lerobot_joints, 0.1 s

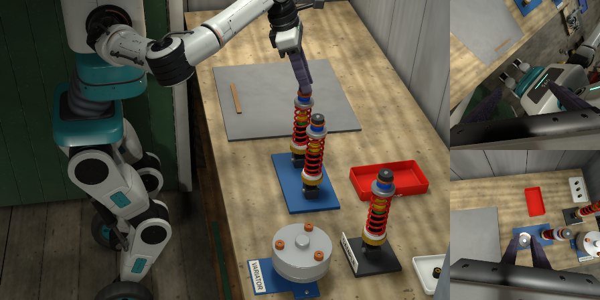R joints 127 65 -108 99 -88 91 -130, 509 -400 265, 32 -11 -94, -33 -95 0, 29. L joints 144 35 -96 88 -20 104 -145, 276 92 466, -28 -31 -91, -51 -76 42, 128. Torso joints 345. Base. Camera 76 -1685 1124, 14 77 -62, 98 -18 -1
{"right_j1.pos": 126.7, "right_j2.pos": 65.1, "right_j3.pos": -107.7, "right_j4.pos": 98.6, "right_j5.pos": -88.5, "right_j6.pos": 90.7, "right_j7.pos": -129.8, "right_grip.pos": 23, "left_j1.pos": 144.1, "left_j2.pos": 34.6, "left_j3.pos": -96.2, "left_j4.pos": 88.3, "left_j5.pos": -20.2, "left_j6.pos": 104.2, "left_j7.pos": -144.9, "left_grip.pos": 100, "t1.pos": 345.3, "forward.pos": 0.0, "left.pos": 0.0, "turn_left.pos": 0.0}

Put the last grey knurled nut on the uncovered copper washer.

{"right_j1.pos": 126.6, "right_j2.pos": 65.2, "right_j3.pos": -107.8, "right_j4.pos": 98.7, "right_j5.pos": -88.5, "right_j6.pos": 90.6, "right_j7.pos": -129.8, "right_grip.pos": 33, "left_j1.pos": 144.1, "left_j2.pos": 34.6, "left_j3.pos": -96.2, "left_j4.pos": 88.2, "left_j5.pos": -20.2, "left_j6.pos": 104.2, "left_j7.pos": -145.0, "left_grip.pos": 100, "t1.pos": 345.2, "forward.pos": 0.0, "left.pos": 0.0, "turn_left.pos": 0.0}
